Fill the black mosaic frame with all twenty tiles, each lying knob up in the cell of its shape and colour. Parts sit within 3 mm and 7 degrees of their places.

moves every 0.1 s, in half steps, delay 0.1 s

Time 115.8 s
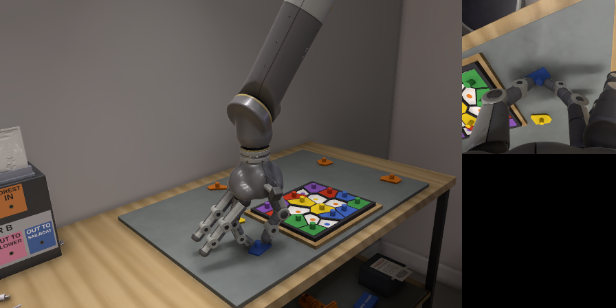C519 R510609437501600500405500468016t500479676i530625657m500518679r470625657e559459408

R502502499t500506500m500494500
Rt500501499m500498499
Rt500503498i500497503m500495497r500498502
R500502500i500494505r500495504
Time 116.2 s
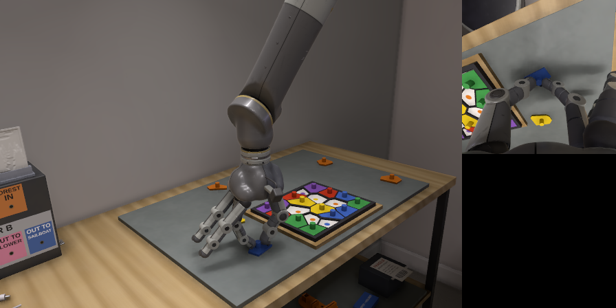C519 R510609437500600500405500468010t500482676i530625657m500515679r470625657e559459408

Rt500504499i500494505m500494498r500494505
Ri500495504
Ri500495504r500494504
Ri500495504r500494504
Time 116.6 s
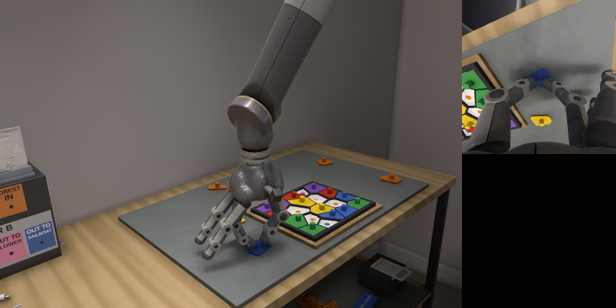C519 R510610437500600500405500468009t500482676i530618663m500515678r470619662e559460408

Ri500496503r500494504
R500500500
R500496500r500497502
R503480500i500498501
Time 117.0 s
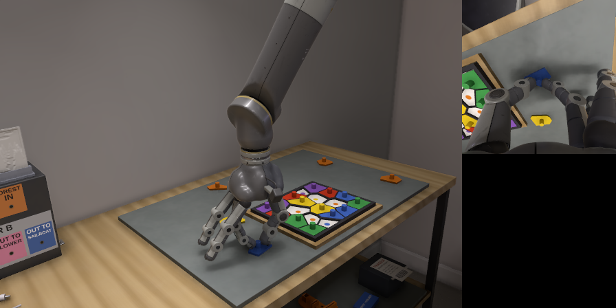C519 R510609437500600500405500468009t500482676i530613666m500515678r470612666e559460408

R508464504
R523460512501502502500
R544464523500504500500i500499501m500494498
R566472534500506500500
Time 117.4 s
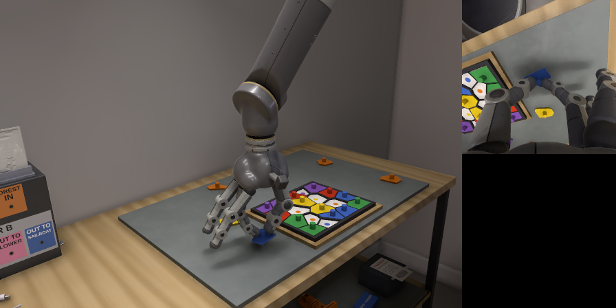C519 R516601439500600500405500469009t500482676i530612667m500515678r470611667e565452408

R582480541500508500500
R593488546499508498500
R597494547499510498500
R593500545500510500500
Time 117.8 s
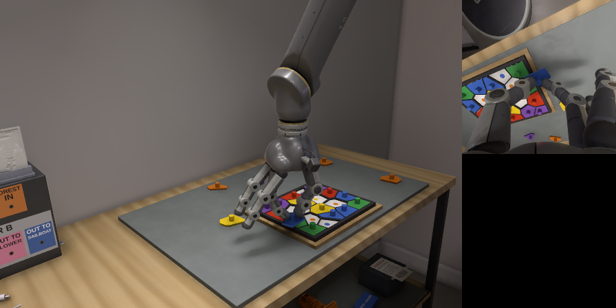C519 R536598449500600500403500476009t500482676i530611668m500515678r470611667e575445415

R584506540500508500500
R566512531500506497500
R547518524500504497500e504504520
R528524516e492512519
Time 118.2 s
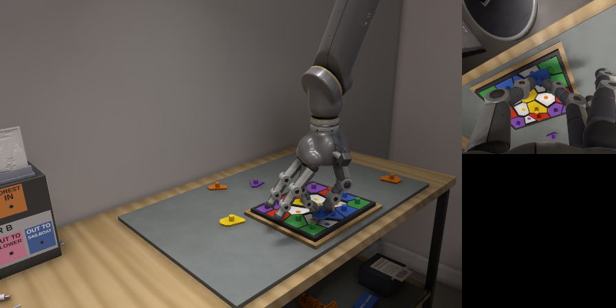C519 R551601457500600500402500480009t500482676i530611668m500515678r470611667e580444423

R513526507500502500500e488514517
R504516502
R502506499
hold
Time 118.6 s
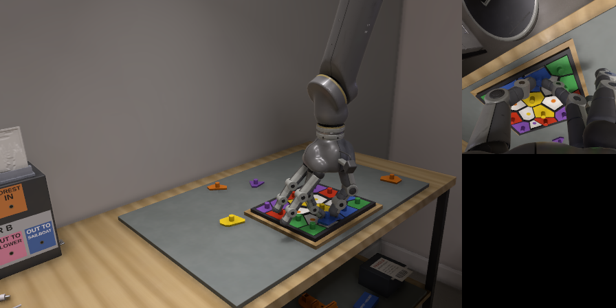C519 R552605458500600500402500481009t500482676i530611668m500515678r470611667e579446425

hold
R501502502
R501508502
R501510502
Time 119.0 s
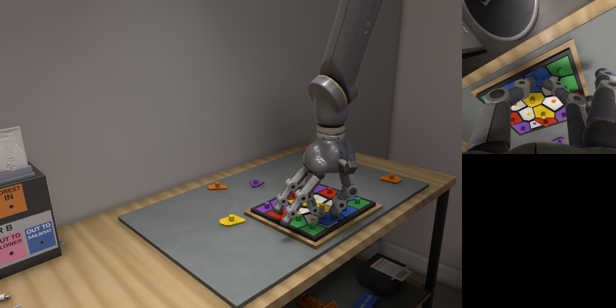C519 R553605458500600500402500481009t500482676i530611668m500515678r470611667e578446425

R500510500
hold
hold
hold
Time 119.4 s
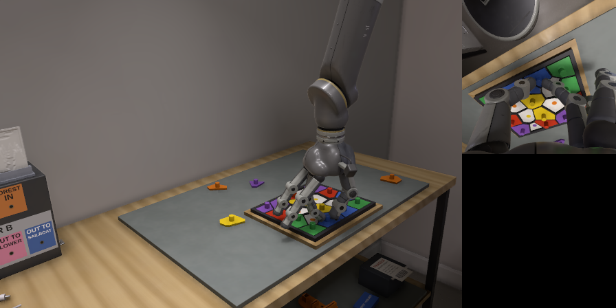C519 R553607458500600500402500481009t500482676i530611668m500515678r470611667e577447426

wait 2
R500502500t500502499m500496499
R500504500t500501500m500499500
Rt500499500m500501500
Rt500497500m500502499
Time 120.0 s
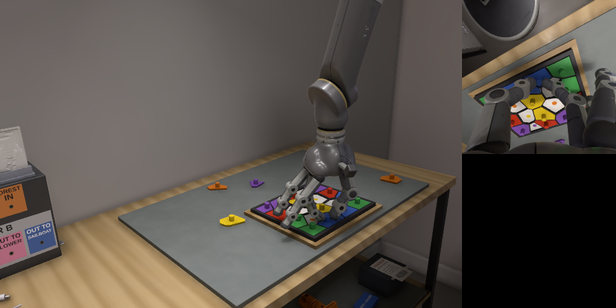C519 R553607458500600500402500481010t500482676i530611668m500516679r470611667e577447426

R500502500t500495500m500503499
R500498500t500494501m500504500
R498486501
R491474502t500497500i500503498r500503498
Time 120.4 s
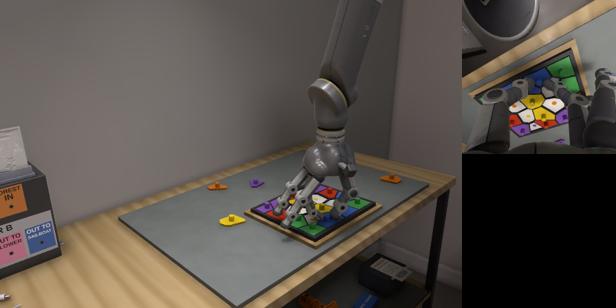C519 R552606458500600500402500481018t500478676i530611668m500519678r470611667e578446426

R474470506t500499500i500508494r500508494
R451474509i500510492m500501500r500511492
R426480513t500501500i500509492r500509493
R407486516i500507494r500506495
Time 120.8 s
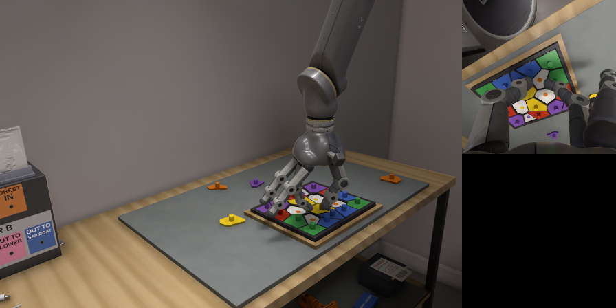C519 R542600460500600500402500481020t500477676i530620661m500520678r470621660e577446422

R397492519r500504497
R393496520
R390500520
R391504518e448552496
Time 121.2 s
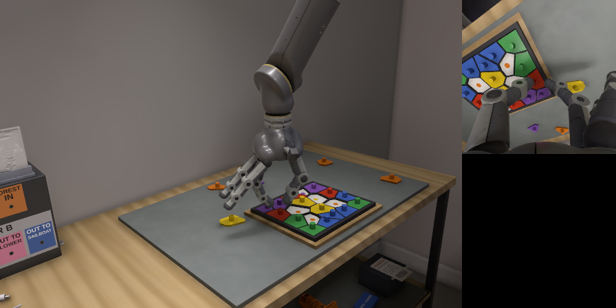C519 R519599464500600500402500482020t500477676i530624657m500521678r470625657e566455421

R399508518
R410514516
R433518513
R456520510
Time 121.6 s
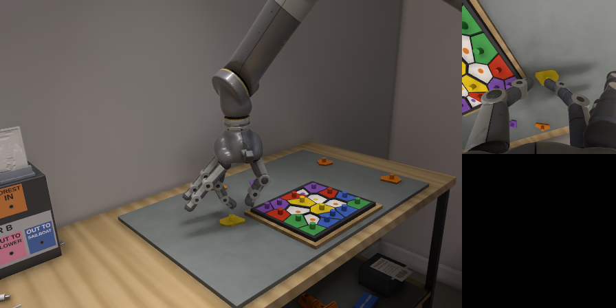C519 R500601467501600500402501481020t500477676i530624657m500521678r470625657e558464421

R480512504
R496504501
hold
hold
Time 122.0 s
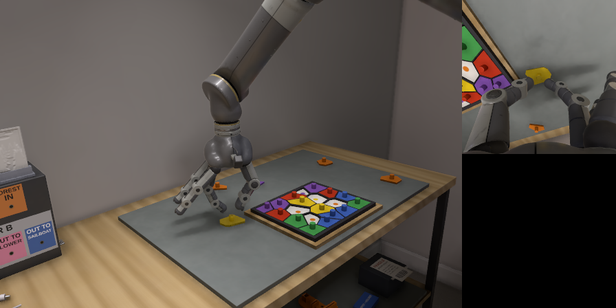C519 R496603468500600500402500481020t500477676i530624657m500521678r470625657e555469422

R500514500
R499526498
R499528498
R500520500t500504500m500495500
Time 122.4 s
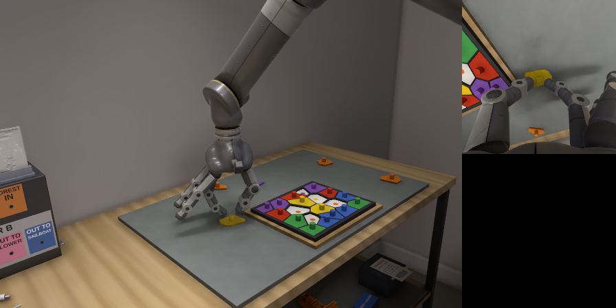C519 R496607467500600500402500481020t500477676i530624657m500521678r470625657e554471422

R500514500t500505500m500494500
Rt500505500
R500502500t500505500m500494500
Rt500501500m500499500
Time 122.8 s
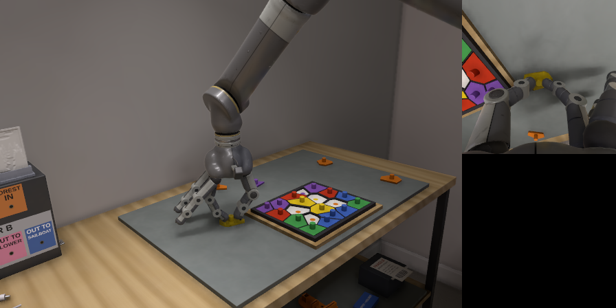C519 R496609468500600500402500481010t500482676i530624657m500516679r470625657e553473423

Rt500502499i500497502m500495498r500498501
Ri500493506m500495497r500496504
Rt500504499i500493506m500493498r500495504
Rt500504499i500494505m500494498r500492506
Ri500493505
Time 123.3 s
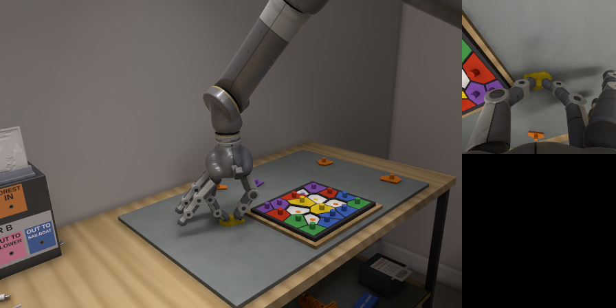C519 R496609467500600500402500481009t500482676i530619662m500515678r470621660e553473423

Rr500493505
Ri500496503r500495504
hold
R500494500
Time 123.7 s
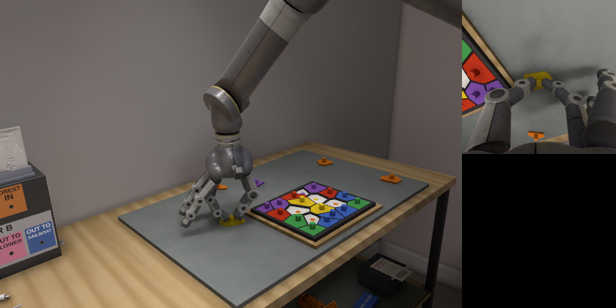C519 R496609467500600500402500481009t500482676i530612666m500515678r470613666e553473423

R501480502500502500500
R508466504500506500500
R527460511500520500500
R548462518500538500500
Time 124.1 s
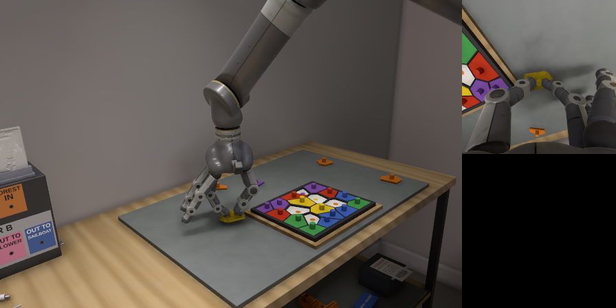C519 R497606468500600500401500483009t500482676i530611667m500515678r470611668e555470422

R571472527500556500500
R590480535500570500500e524466491
R601488539499578498500e521472494
R602494541499582498500e518478501
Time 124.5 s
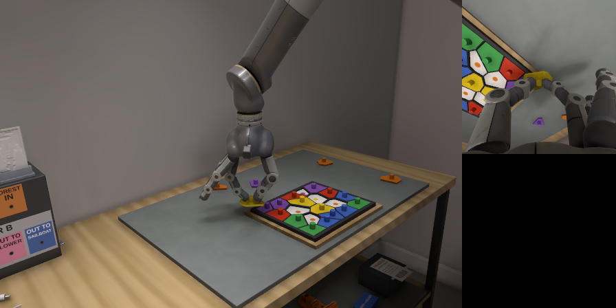C519 R514599475499600500405499531009t500482676i530611667m500515678r470611668e562460420

R605500541500584500500e517482505
R606502543500584500500e513488507
R600502540499578498500
R590504535499570498500
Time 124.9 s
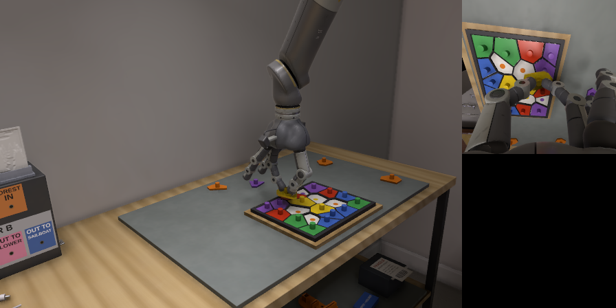C519 R538598484499600500443499582009t500482676i530611667m500515678r470611668e565457422

R571510527500556500500
R553518521502542499500
R533524512500524497500
R514526504499510498500
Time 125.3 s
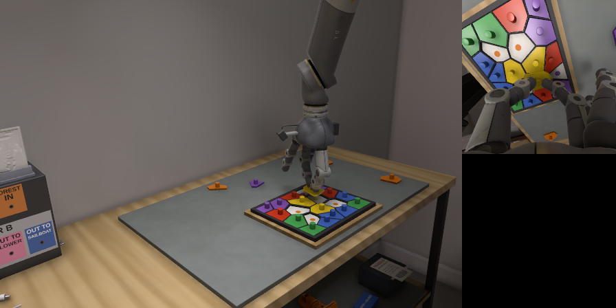C519 R551601489499600500477500597009t500482676i530611667m500515678r470611668e566457425

R504516502
hold
hold
R499500498
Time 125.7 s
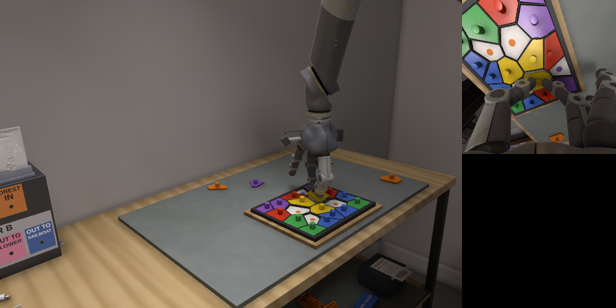C519 R553604490500600500482500598009t500482676i530611667m500515678r470611668e565460427

hold
R500504500
R500508500
R500512500
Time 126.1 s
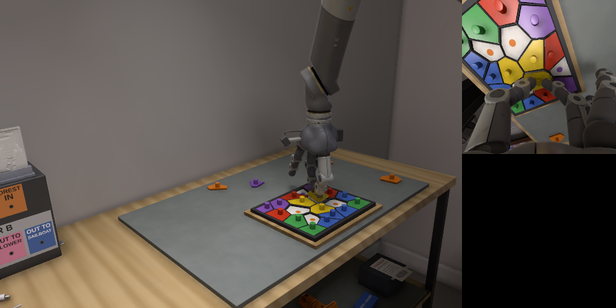C519 R553605490500600500482500598009t500482676i530611667m500515678r470611668e564460428

R500510500
R500506500
hold
hold
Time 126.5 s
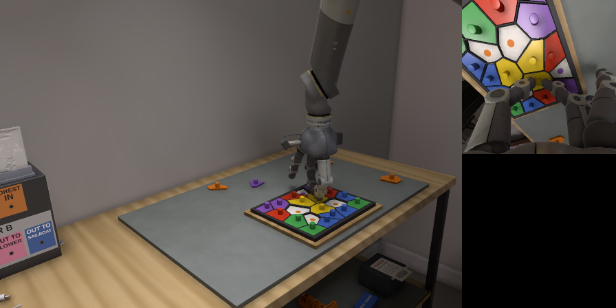C519 R553607490500600500482500598009t500482676i530611667m500515678r470611668e564461428

R500502500t500503499i500499500m500496499
Rt500501500m500499500
Rt500499500i500501500m500501500
Rt500498500m500502500
Rt500496500m500504500
R500498500t500495500m500505500
R501486502t500495500i500505496m500505500r500507495
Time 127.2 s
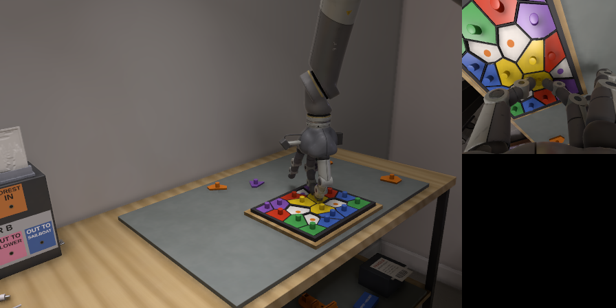C519 R553607490500600500482500598012t500481676i530613667m500517678r470611668e564461428

R503474507t500497500i500509493r500510492
R508470529t500499500i500509492m500501500r500510492
R514472556i500509493r500507494
R524480584500502500500i500505496r500505496
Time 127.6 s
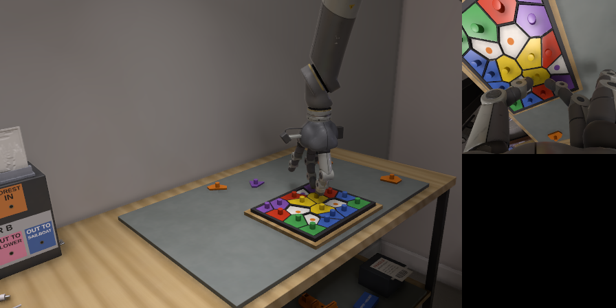C519 R554602493500600500482500598021t500477676i530618663m500521679r470619661e565459428

R532486603i500505496e508526558
R535492613i500504496e508536568
R534496619e515542576
R537500622501502502500i500503497e520548579
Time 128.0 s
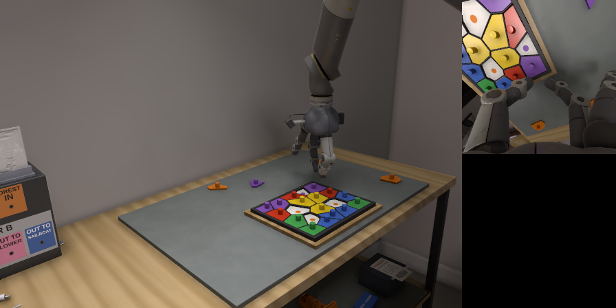C519 R561599517500600500482501598021t500477676i530622659m500521679r470625657e568467445

R537500622i500503497
R536500620
R534504619503502500500
R534510612
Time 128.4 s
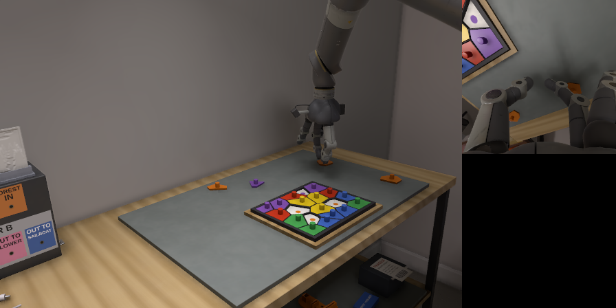C519 R568599541500600499483501599021t500477676i530621661m500521679r470624657e573476458

R528514598501502502500i500503497
R521518573
R513520548
R504512525503500500500i500503497
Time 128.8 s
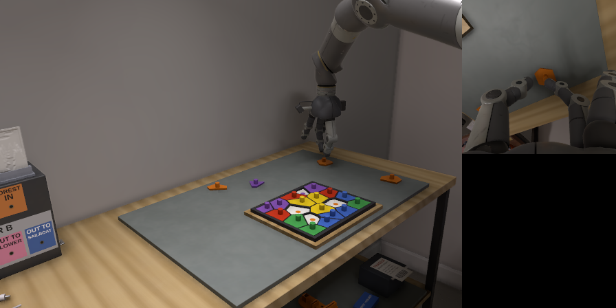C519 R575602562500600499485501599021t500477676i530619662m500521679r470624657e582491473

hold
Ri500503497
Ri500507494
Ri500507494
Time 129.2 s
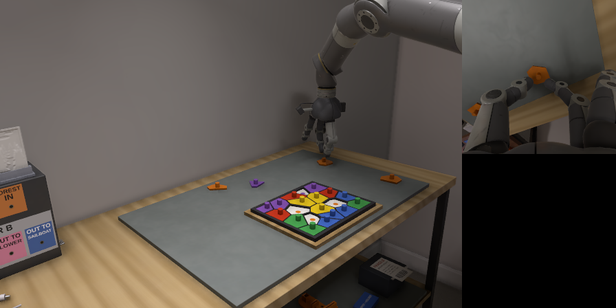C519 R575603566500600500485500599021t500477676i530618663m500521679r470624657e583494475

Ri500507493
R500508500i500503497
R500520500
R500528500
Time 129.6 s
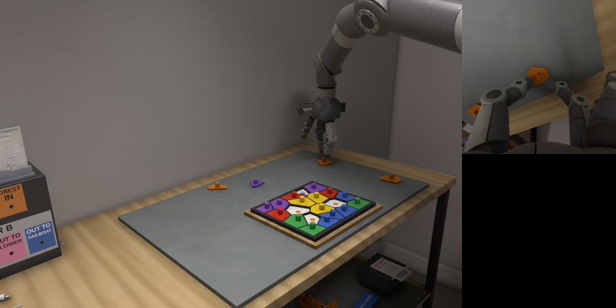C519 R575604566500600500485500599021t500477676i530624657m500521679r470624657e583495475

R500526500
R500518500t500506500m500494500
R500510500
Rt500506500m500494500
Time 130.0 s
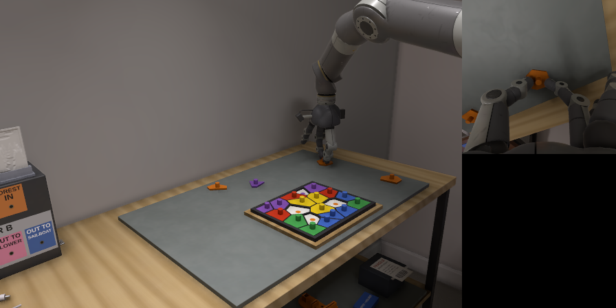C519 R575609566500600500485500599016t500479676i530625656m500519679r470624657e583498476

Rt500506500m500494500
Rt500501500m500498499
Rt500503498i500497503m500494497r500499501
Ri500493506r500496503
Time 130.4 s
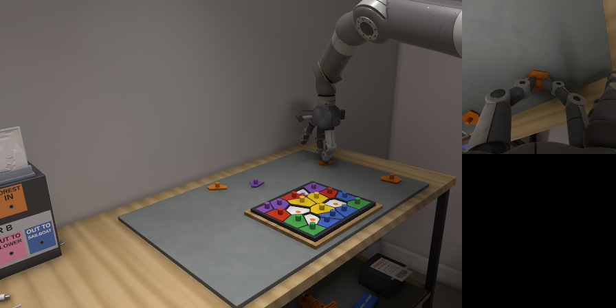C519 R575609566500600500485500599010t500482677i530625657m500516679r470624657e583498476

Rt500504499i500493506m500493498r500495505
Rt500504499i500494505r500495504
Ri500494504r500493505
hold
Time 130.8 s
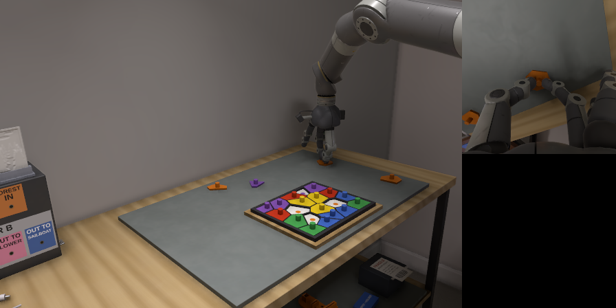C519 R575609566500600500485500599009t500483676i530616664m500515679r470618663e583498476

Ri500496503r500494504
R500498500i500497502r500496503
R499488498
R499472496500498500500
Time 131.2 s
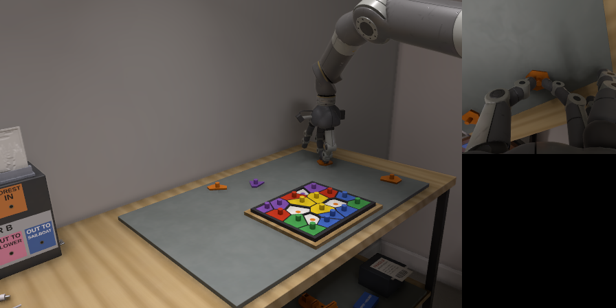C519 R575609565500600500485500599009t500483676i530611667m500515679r470612667e583497476

R499460483500490500500
R495460463500476500500e483446470
R491466438500462500500
R488474415499450498500
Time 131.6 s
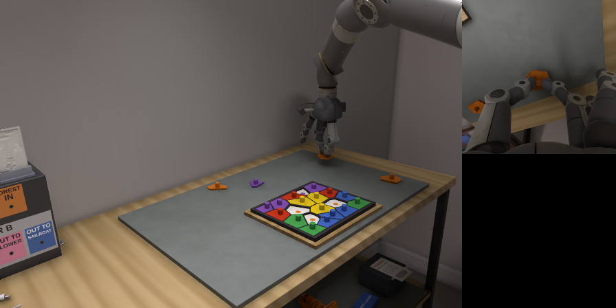C519 R574601560499600501472499596009t500483676i530611667m500515679r470611667e581490472

R488484399499440498500
R486492390499434498500
R484498387499432498500
R484500387499432498500
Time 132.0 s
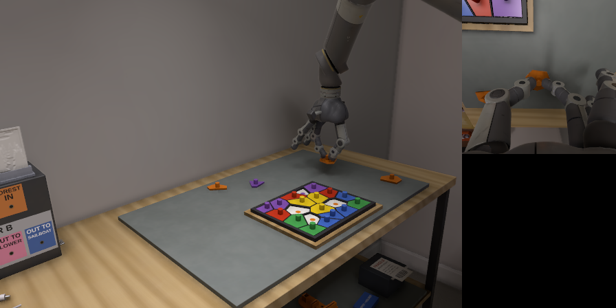C519 R571598534500600501427499568009t500483676i530611667m500515679r470611668e580467457

R485500389499432498500
R485498389497432500500
R485500389497434500500e515452455
R485500389499434498500
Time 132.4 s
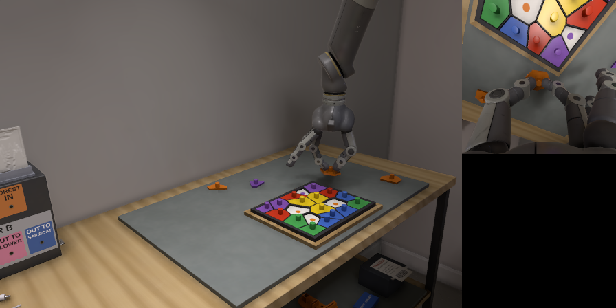C519 R568598509499600501402499522009t500483676i530611667m500515679r470611668e584454447

R486502393499436498500
R488502399499440498500
R491508415499448498500
R491514435499460498500
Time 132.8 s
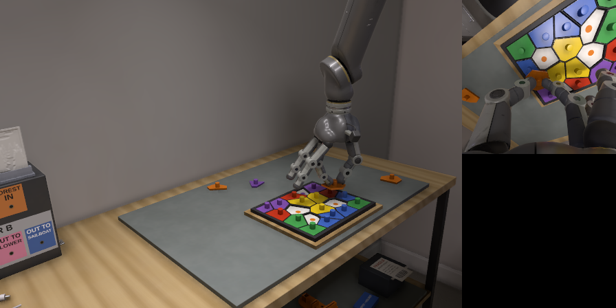C519 R565599489500600501402500480009t500483676i530611667m500515679r470611668e587447440

R493522457497474500500
R497526477498488501500
R499522493498496501500
R500510497
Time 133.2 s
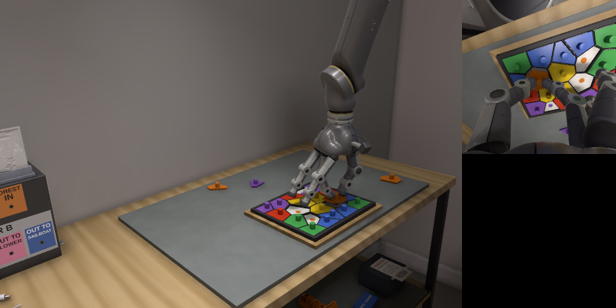C519 R564604481500600500407500464009t500483676i530611667m500515679r470611668e587447439

R500502500500500500500
hold
hold
R501504502
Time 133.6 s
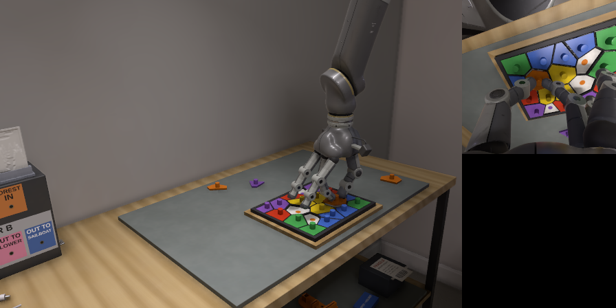C519 R564604481500600500407500463009t500483676i530611667m500515679r470611668e586448440

R501508502
R500510500
R500510500
hold
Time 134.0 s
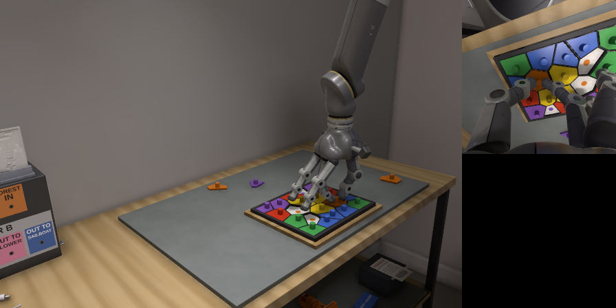C519 R564606481500600500407500463009t500483676i530611667m500515679r470611668e586449441

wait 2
R500502500t500503499m500495498
Rt500501500m500498500
Rt500499500m500501500
Rt500498500m500502500
Rt500496500m500504500
R500498500t500495500m500505500
R501486502t500494500i500507495m500506500r500507495
